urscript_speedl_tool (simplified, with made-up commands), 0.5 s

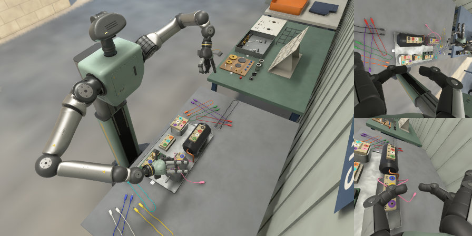R -43 1017 603, 77 36 53, 64 -47 -60, 22, tips 0 -21 129, 23 103 129, 0 19 131, -23 103 129. L 131 833 1073, -9 83 -56, -53 -51 -68, 22, tips 0 21 129, 23 -103 129, 0 -19 130, -23 -100 132. Base. Camera 1247, -3 75 66, 100 4 0

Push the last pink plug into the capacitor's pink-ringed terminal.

right: speedl(in_tool([-0.029, 0.065, 0.092, 0.43, -0.06, -1.09]), a=5)
right: rq_move(213)
right: set_thumb([0.000, 0.000, 0.000])
right: set_index([0.000, 0.000, 0.000])
right: set_middle([0.000, 0.000, 0.000])
right: set_ring([0.000, 0.000, 0.000])
left: speedl(in_tool([0.000, -0.001, 0.000, 0.00, 0.00, 0.00]), a=5)
left: rq_move(210)
left: set_thumb([0.000, 0.000, 0.000])
left: set_index([0.000, 0.000, 0.000])
left: set_middle([0.000, 0.000, 0.000])
left: set_ring([0.000, 0.000, 0.000])
set_base([0.000, 0.000, 0.000])
